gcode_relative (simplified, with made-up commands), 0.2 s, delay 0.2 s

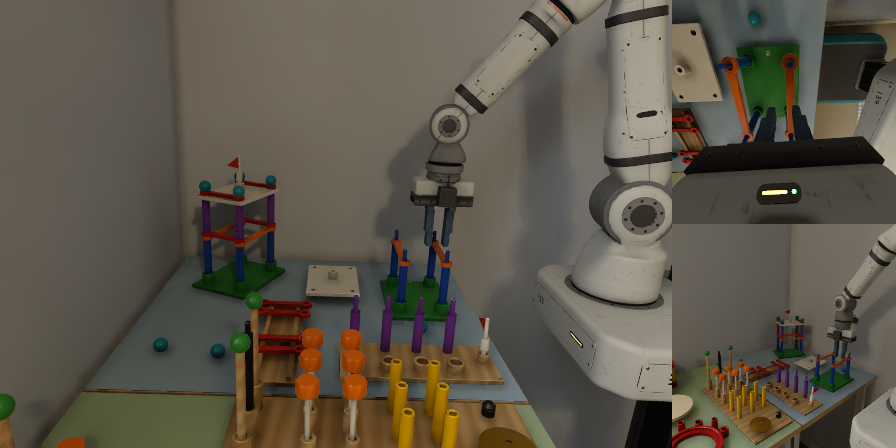R 386 -62 130, 0 0 -100, -100 -7 0, 23. Camera 585 856 433, 0 -96 -29, -100 -1 4

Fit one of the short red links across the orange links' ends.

G91 G1 X40.9 Y15.3 Z-4.5 A-0.1 B0.2 C12.7 S22.7
